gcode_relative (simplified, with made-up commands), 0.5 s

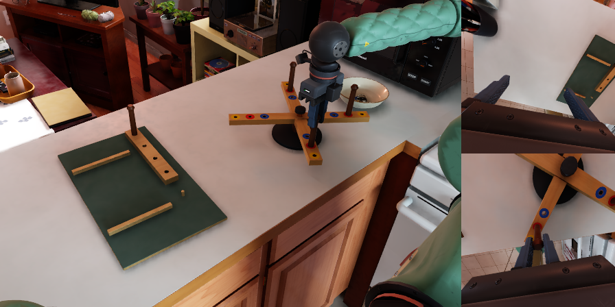R 528 -221 1069, 0 -2 -100, -1 -100 2, 20. L 826 523 1244, 0 0 -100, 0 -100 0, 110. Camera 44 547 1655, 56 -55 -62, -69 -73 2

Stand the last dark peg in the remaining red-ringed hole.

T1 G91 G1 X1.1 Y0.0 Z2.3 A0.0 B0.0 C0.0 S36.4
T2 G91 G1 X-0.1 Y0.0 Z0.0
